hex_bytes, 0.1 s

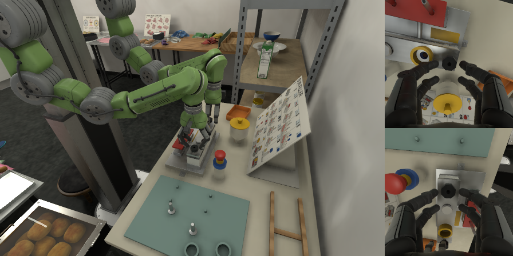R -13 499 543, 0 100 0, -97 0 26, 39, tips 18 -28 147, 18 27 146, -18 28 147, -18 -28 146. L 69 500 707, 0 100 0, 19 0 98, 39, tips 19 28 146, 18 -28 146, -18 -28 146, -18 28 147. Camera 633, -3 62 79, 100 5 0

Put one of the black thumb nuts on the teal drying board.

7FC7F882B7FD805832B0E8008008008008008008008008008008008007FA80182A8007FD82AB07800800800800800800800800800800800800
